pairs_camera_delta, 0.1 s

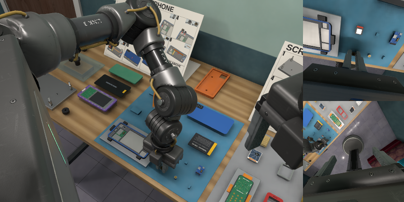R 163 93 330, 1 69 73, 43 65 -62, 110. L 33 205 856, 1 69 72, 80 43 -41, 13. Base. Camera 787, -1 -69 -73

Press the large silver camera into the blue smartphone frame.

L: position x=+0 y=-8 z=-8 rotation rx=+0.0 ry=-0.1 rz=+0.0 grip=-2 | base forward=+0 left=+0 turn_left=+0.0
